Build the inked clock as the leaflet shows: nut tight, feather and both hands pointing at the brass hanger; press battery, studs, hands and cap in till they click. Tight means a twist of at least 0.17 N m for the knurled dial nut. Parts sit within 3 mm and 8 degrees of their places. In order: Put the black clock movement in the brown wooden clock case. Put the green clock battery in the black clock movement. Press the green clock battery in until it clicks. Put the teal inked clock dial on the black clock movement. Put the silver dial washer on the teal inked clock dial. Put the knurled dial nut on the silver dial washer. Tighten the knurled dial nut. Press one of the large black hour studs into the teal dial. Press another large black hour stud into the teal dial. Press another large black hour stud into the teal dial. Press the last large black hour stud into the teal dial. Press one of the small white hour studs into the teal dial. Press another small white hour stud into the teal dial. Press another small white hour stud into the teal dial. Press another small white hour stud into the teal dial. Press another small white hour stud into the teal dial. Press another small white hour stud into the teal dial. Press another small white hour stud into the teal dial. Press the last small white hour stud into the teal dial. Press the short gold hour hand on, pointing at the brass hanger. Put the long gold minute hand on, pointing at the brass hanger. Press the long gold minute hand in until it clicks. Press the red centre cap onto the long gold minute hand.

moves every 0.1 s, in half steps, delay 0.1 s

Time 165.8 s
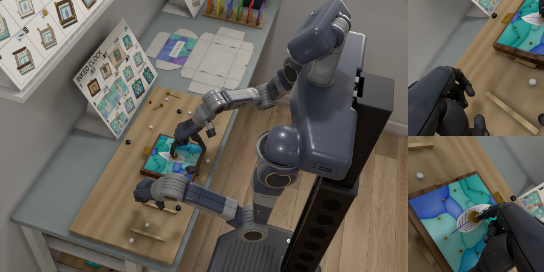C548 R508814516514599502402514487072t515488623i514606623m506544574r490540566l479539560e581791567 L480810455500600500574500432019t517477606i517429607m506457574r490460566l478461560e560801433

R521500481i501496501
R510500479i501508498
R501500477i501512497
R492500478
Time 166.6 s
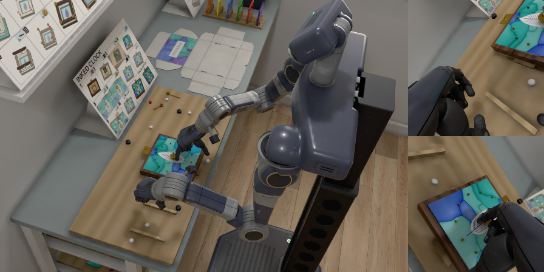C548 R510814509514599502402515487069t515488623i517600625m506544574r490540566l479539560e577791564 L480810455500600500574500432019t517477606i517429607m506457574r490460566l478461560e560801433

R483500521i498510496
R493498525i498504498
R504498524i499497501
R512498521i499495502
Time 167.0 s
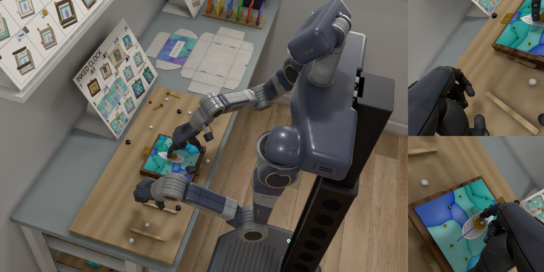C548 R505814512514599502402515487074t515488623i516611621m506544574r490540566l479539560e576790565 L479810455500600500574500432019t517477606i517429607m506457574r490460566l478461560e560801433

R512500514i500495503
R507500507
Ri501494502
hold
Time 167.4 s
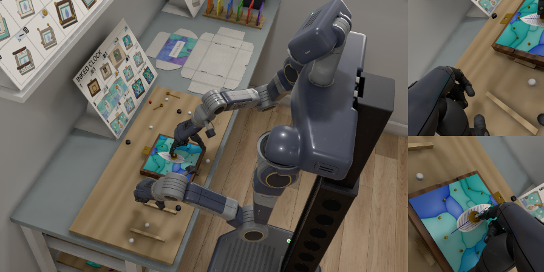C548 R507814516514599502402514487073t515488623i515608623m506544574r490540566l479539560e580791566 L480810455500600500574500432019t517477606i517429607m506457574r490460566l478461560e560801433

Ri501495501
R506500498
R516498499i501495502e505500504
R525498497i502494502
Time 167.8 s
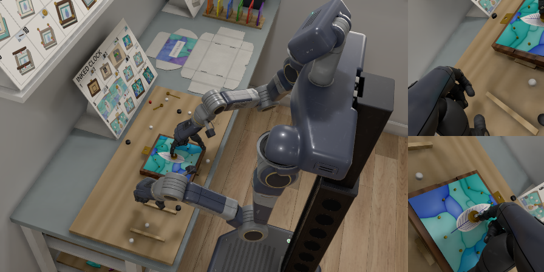C548 R507814516514599502402514488071t515488623i514606623m506544574r490540566l479539560e580791565 L480810455500600500574500432019t517477606i517429607m506457574r490460566l478461560e560801433

R526500492i502491503
R522500482i503490503
R515500475i503492502
R506500474i502497501
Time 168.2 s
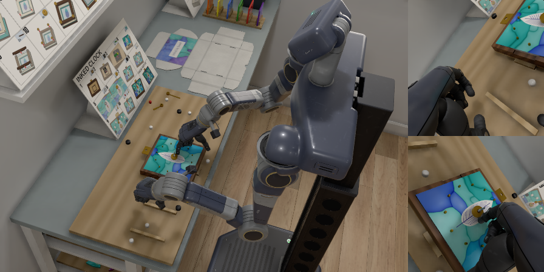C548 R511814515514599502402514488068t515488623i515599625m506544574r490540566l479539560e583793565 L480810455500600500574500432019t517477606i517429607m506457574r490460566l478461560e560801433

R495500479i499507499
R486498483i499510498
R480498489i499508498
R477498499i499509497
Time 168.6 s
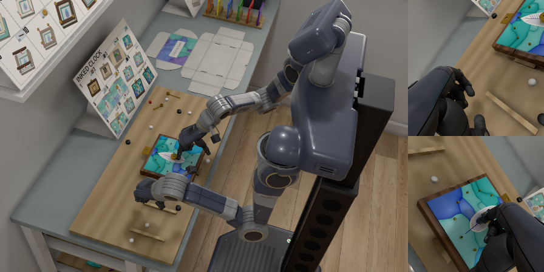C548 R511814509515599502402515487068t515488623i516598626m506544574r490540566l479539560e579792563 L480810455500600500574500432019t517477606i517429607m506457574r490460566l478461560e560801433

R477500509i499510496
R480498516i498510496
R488498525i497508496
R496498529i496507497
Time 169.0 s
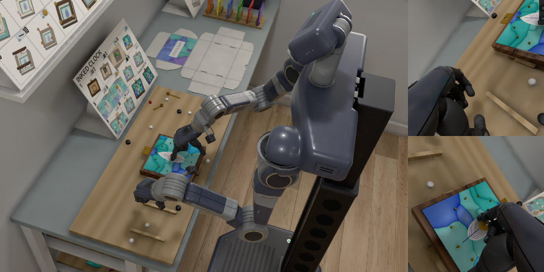C548 R506814509515599502402515486071t515488623i518604625m506544574r490540566l479539560e575791564 L480810455500600500574500432019t517477606i517429607m506457574r490460566l478461560e560801433

R508500529i495505497
R517500525i496501499
R524500513i499498500
R526500502i501497501
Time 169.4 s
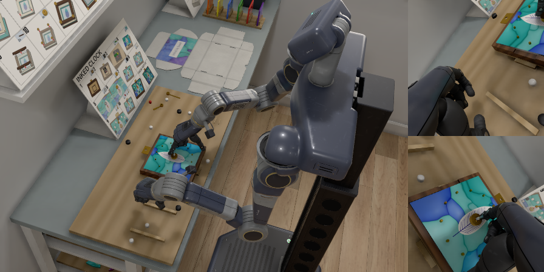C548 R507814515514599502402514487074t515488623i513610622m506544574r490540566l479539560e579792565 L480810455500600500574500432019t517477606i517429607m506457574r490460566l478461560e560801433

R523498491e510502500
R522498482i503498501
R516500477
R507500471
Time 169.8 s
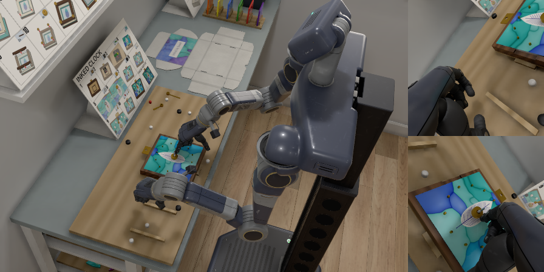C548 R511814515514599502402514488071t515488623i511605623m506544574r490540566l479539560e583793564 L480810455500600500574500432019t517477606i517429607m506457574r490460566l478461560e560801433

R497500471i506503500
R490502471i507507499
R480504478i508511497
R473500492i506513496
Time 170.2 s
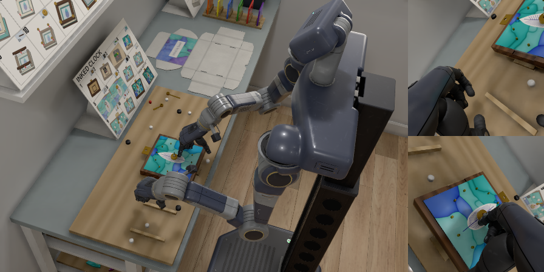C548 R511814510514599502402514488067t515488623i514597626m506544574r490540566l479539560e580793563 L480810456500600500574500432019t517477606i517429607m506457574r490460566l478461560e560801433

R473498507i502513495
R481498515i502510496
R492498523i500508497
R500498524i499506497
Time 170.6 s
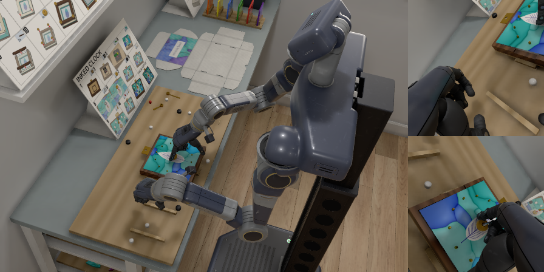C548 R506814510514599502402515487072t515488623i521607624m506544574r490540566l479539560e575791564 L479810455500600500574500432019t517477606i517429607m506457574r490460566l478461560e560801433

R509500520i498503498
R516500516i497500499
R522500511i497498500
R528500505i497497501
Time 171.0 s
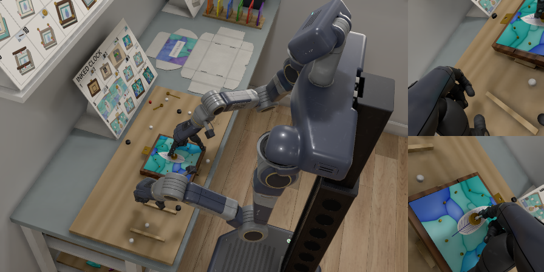C548 R507814515514599502402514487074t515488623i519611622m506544574r490540566l479539560e579792565 L480810455500600500574500432019t517477606i517429607m506457574r490460566l478461560e560801433

R531500506i497495501
R531498503i498495502e522504500
R523488501i500497501
R511478502
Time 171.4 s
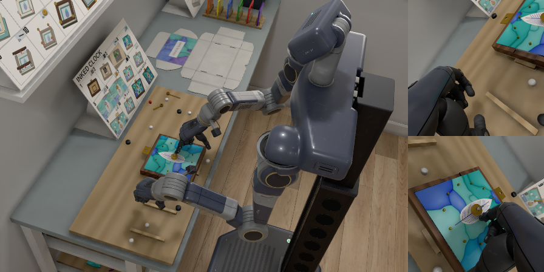C548 R512814517514599502402514487071t515488623i514605624m506544574r490540566l479539560e586794564 L480810455500600500574500432019t517477606i517429607m506457574r490460566l478461560e560801433

R506464501i501500500
R503458501i501501500
R502472499
R502490499
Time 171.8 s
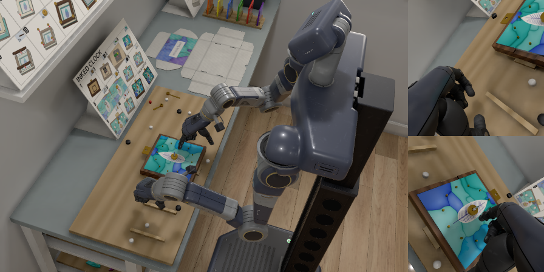C548 R514807517514599502402514487071t515488623i515606624m506544574r490540566l479539560e582792566 L480810455500600500574500432019t517477606i517429607m506457574r490460566l478461560e560801433

hold
hold
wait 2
R501500502
R502500503
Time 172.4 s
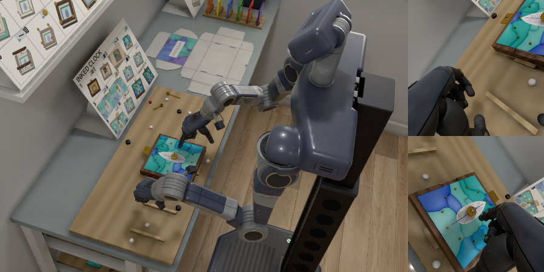C548 R514806517514599502402514487072t515488623i515606624m506544574r490540566l479539560e581791566 L480810455500600500574500432019t517477606i517429607m506457574r490460566l478461560e560801433

hold
hold
R502500499
R502500499500498500500t500510501i500496501
R499500498500484500500t500515501i500488502
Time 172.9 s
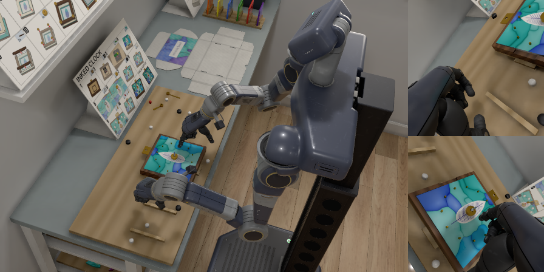C548 R514806517514599502402514487071t515489623i515606624m506544574r490540566l479539560e581792566 L480810455500600500574500432019t517477606i517429607m506457574r490460566l478461560e560801433

R495498496501468502500t500516496i500488501
R491498494499452503500t500513490i500487495
R488500494498438504500t500513484i500488489e489476534
R485500493498428504500t501511487i501487483
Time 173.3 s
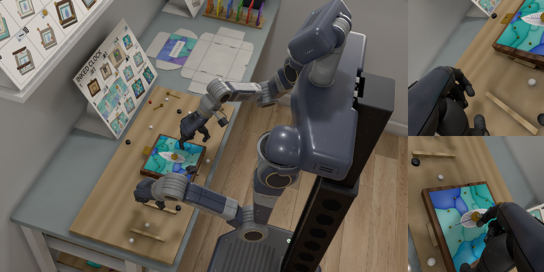C548 R512806516512599506410513459041t516509617i515588622m506544574r490540566l479539560e580790569 L480810455500600500574500432019t517477606i517429607m506457574r490460566l478461560e560801433

R485500493497422502500t501511492i501490488
R484498491497418502500t500503497i501490494
R484498491495418503500t500504499i500497499
R484500491494418502500t499499500
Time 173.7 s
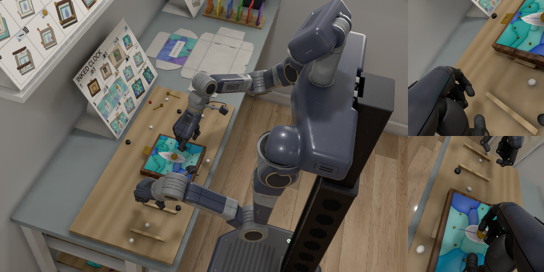C548 R508806515506599509449511415023t517520606i516573608m506544574r490540566l479539560e574782577 L480810455500600500574500432019t517477606i517429607m506457574r490460566l478461560e560801433

R485500493496418501500t500503499i500497498m500500499r500500499l500500499
R484498494496418501500t500501500i500497500m499500500r500501500l501500500
R483498493496418501500i500497499
R484498491496418501500t501507499i501492498m500500497r500501498l500500498e426454478
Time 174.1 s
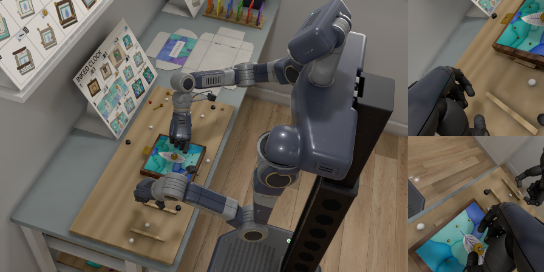C548 R504806513500600507509507401020t516522606i517571607m506544574r490540566l479539559e560774578 L480810455500600500574500432019t517477606i517429607m506457574r490460566l478461560e560801433

R485500493496418501500t501501500i500501500m501500500r499500500l499500500e428452470
R484500494496418498500r500499501l500500501e427452458
R483500493496418498500t500497501m500500502e429452447
R483500493496418498500i500501501
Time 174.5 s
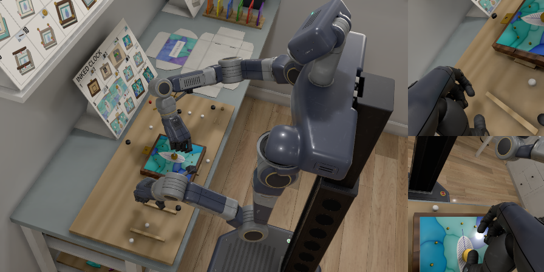C548 R500806512498600503566504425018t517524606i517571607m507544574r490540566l479539560e544763571 L480810455500600500574500432019t517477606i517429607m506457574r490460566l478461560e560801433

R485500493499420498500e440448437
R485504493499426498500e446446440
R487508495499438498500e460460442
R492518498499460498500
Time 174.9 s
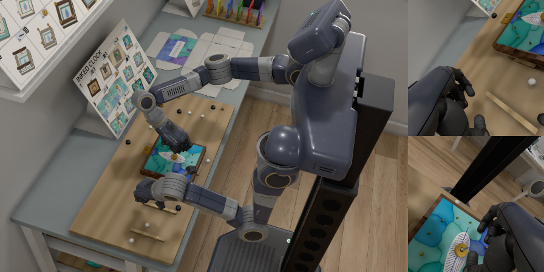C548 R496807510499600500596501474019t517523606i517571608m506544574r490540566l479539560e532752558 L480810455500600500574500432019t517477606i517429607m506457574r490460566l478461560e560801433

R498526501500482500500
R503520501
hold
hold
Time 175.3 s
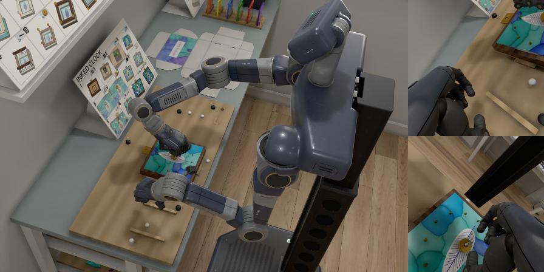C548 R495811510500600500599500487019t517523606i517571608m506544574r490540566l479539560e529751552 L480810455500600500574500432019t517477606i517429607m506457574r490460566l478461560e560801433

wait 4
R503498501
hold
hold
R504510502
R506524501
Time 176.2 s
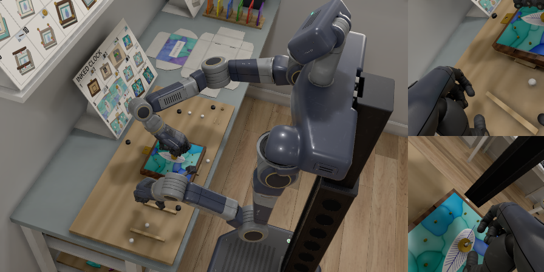C548 R495811510499600500599501486019t517523606i517571608m506544574r490540566l479539560e529751552 L480810455500600500574500432019t517477606i517429607m506457574r490460566l478461560e560801433

R506530501
R503530501
R503526501
R503518501
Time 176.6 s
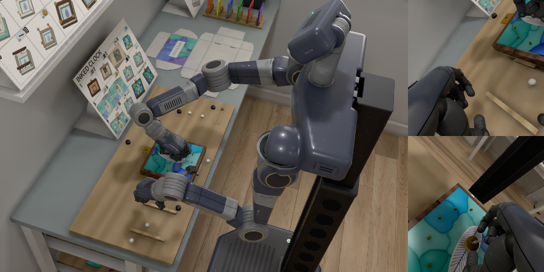C548 R495818510500600500599500486019t517523606i517571608m506544574r490540566l479539560e530754551 L480810455500600500574500432019t517477606i517429607m506457574r490460566l478461560e560801433

R503508501
R503502501
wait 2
Rt500504500i500496500
Rt500505500i500495500
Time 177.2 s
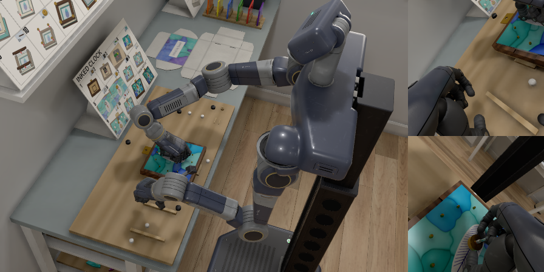C548 R495820510499600500599501486019t517523606i517571608m506544574r490540566l479539560e530755550 L480810455500600500574500432019t517477606i517429607m506457574r490460566l478461560e560801433

Ri500495500
Ri501495500
Rt500497500i501495500
Ri501495500
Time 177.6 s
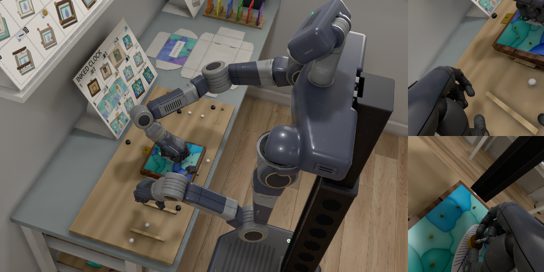C548 R495820510499600500599501486012t517527607i517565608m506544574r490540566l479539560e530755550 L480810455500600500574500432019t517477606i517429607m506457574r490460566l478461560e560801433

Rt500503498i500496497m500500499r500501499l500500499
Rt501514495i502488493m500500497r500500498l500500498
Rt502522491i504482488r500500497l500500497
Rt502522489i504480487m500500497r500500497
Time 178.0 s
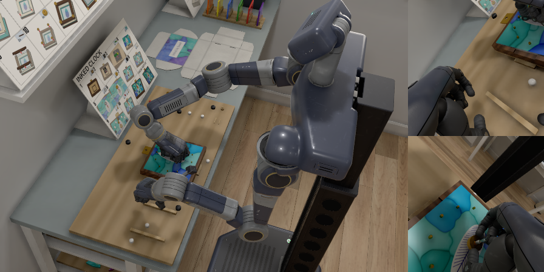C548 R495820510499600500599501486011t517527606i518562607m506544573r490540565l479539559e530755550 L480810455500600500574500432019t517477606i517429607m506457574r490460566l478461560e560801433

Rt503524488i505478486m500500497r500500497l501501497
Rm500500497r500500497
Rm500500497r500500497l501501498
Ri505477485m500500497r500500497l500500498
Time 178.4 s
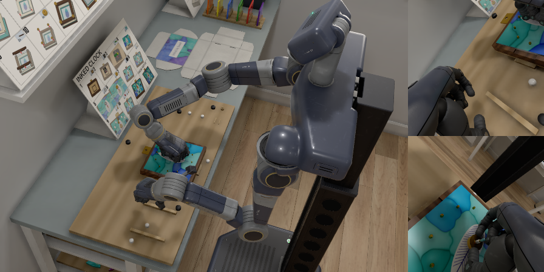C548 R495820510499600500599501486010t516528607i518563608m506544569r491540561l479540555e530755550 L480810455500600500574500432019t517477606i517429607m506457574r490460566l478461560e560801433

hold
R503500501500504500500m500500497r499501497l500500498
R502502499500526500500
R502502499500550500500
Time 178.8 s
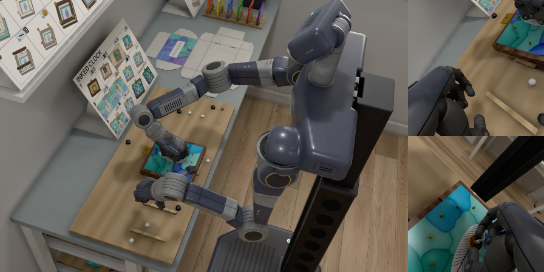C548 R495820510499600500599501485010t516529607i518563608m506544566r490540558l479540553e530755550 L480810455500600500574500432019t517477606i517429607m506457574r490460566l478461560e560801433

R503502501500562500500m500501498r500501499l500501499e518516541
R500500500499564498500
R500500500499564498500
R500500500500562500500r500502499
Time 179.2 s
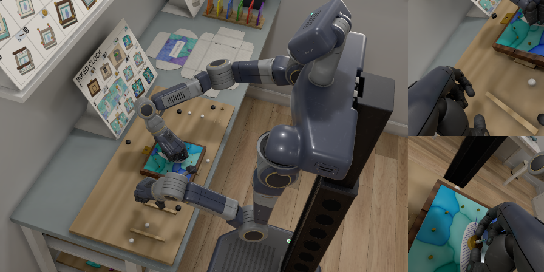C548 R495820510500600501584501446009t514529607i518562608m506545563r490541557l478541552e535759559 L480810455500600500574500432019t517477606i517429607m506457574r490460566l478461560e560801433

R501500502498548501500
R503500501498532501500
R500500500500524500500
R500500500500520500500t508522486
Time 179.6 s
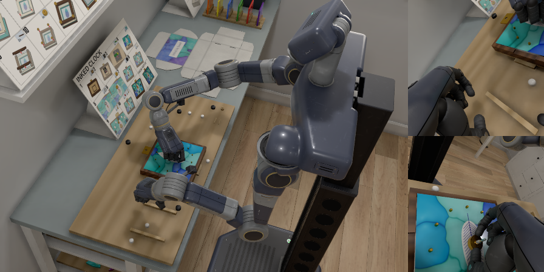C548 R495820510499600501559501420009t513529607i519563609m506545563r490543556l478541551e542764566 L480810455500600500574500432019t517477606i517429607m506457574r490460566l478461560e560801433

R500500500500522500500e513504515
R500500500500522500500
R501500502500522500500
R501500502498522501500
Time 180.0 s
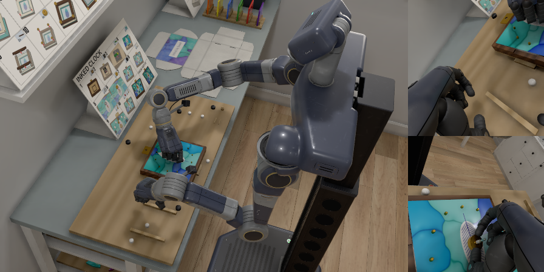C548 R495820510500600501546501411009t513530607i519563609m506545563r490543556l478541551e545765569 L480810455500600500574500432019t517477606i517429607m506457574r490460566l478461560e560801433

R500500500500522500500
R500500500500522500500
R500500500500522500500
R501500502500522500500
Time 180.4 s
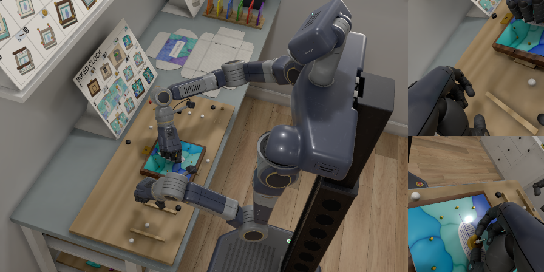C548 R495820510500600501531501405009t513530607i519563609m506545563r490543556l478541551e549768572 L480810455500600500574500432019t517477606i517429607m506457574r490460566l478461560e560801433

R501500502498522501500t509522486
R501502502500524500500
R501502502500524500500e517506510
R501500502500522500500
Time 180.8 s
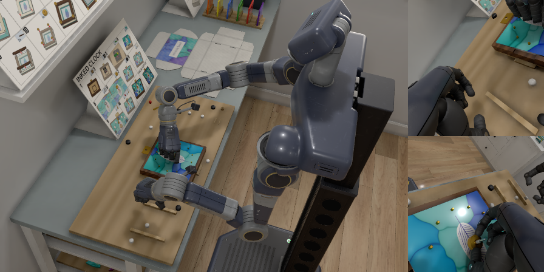C548 R495820510500600501515501401009t513530607i519563609m506545563r490543556l478541551e553771574 L480810455500600500574500432019t517477606i517429607m506457574r490460566l478461560e560801433

R501500502500522500500
R503502501500526500500
R501502502500540500500
R501502502500554500500t511522485i504478485
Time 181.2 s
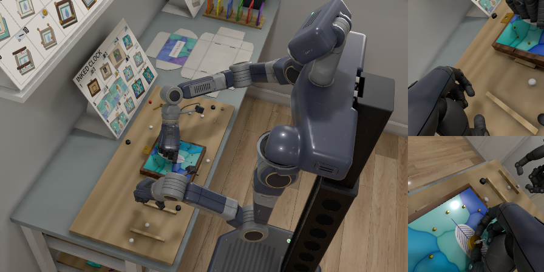C548 R495820510500600501498501400009t513530607i519563609m506545563r490543556l478541551e557772576 L480810455500600500574500432019t517477606i517429607m506457574r490460566l478461560e560801433

R501500502500546500500e537518511
R501500502500532500500
R500500500500488500500
hold
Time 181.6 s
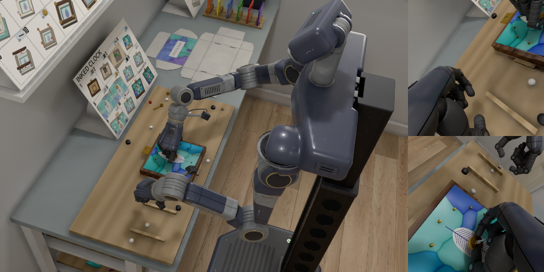C548 R495820510501600501468501405009t512530607i518563609m506545563r490543556l478541551e564776577 L480810455500600500574500432019t517477606i517429607m506457574r490460566l478461560e560801433

R502500499
Ri504478486
hold
R504500499500510500500
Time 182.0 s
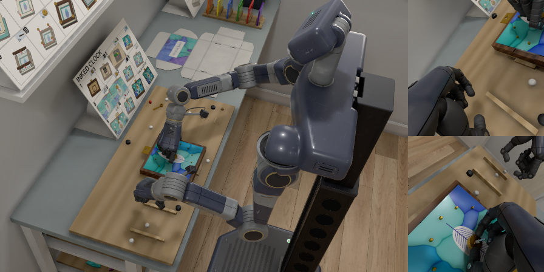C548 R494820510500600501478501402009t515530607i519563609m506545563r490543556l478541551e561775577 L480810455500600500574500432019t517477606i517429607m506457574r490460566l478461560e560801433

R504500499498524501500i504477485
R504500499498534501500
R503500501500538500500
R501500502500540500500
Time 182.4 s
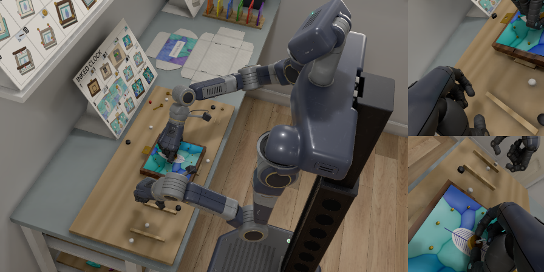C548 R495819510500600500461500408009t514530607i519563609m506545563r490543556l478541551e565777577 L480810455500600500574500432019t517477606i517429607m506457574r490460566l478461560e560801433

R501500502500540500500t511522485i504478486
R501500502500540500500
R501500502500540500500
R501500502500534500500
